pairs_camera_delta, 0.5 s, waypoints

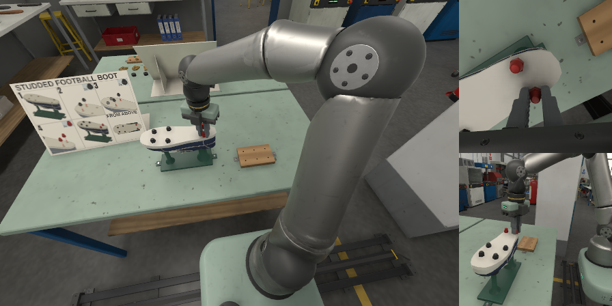R -92 -71 624, 0 61 79, 96 22 -17, 15. Camera 631, 0 -61 -79

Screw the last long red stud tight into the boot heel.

position x=+0 y=+2 z=+0 rotation rx=-0.4 ry=+38.4 rz=+50.0 grip=-15
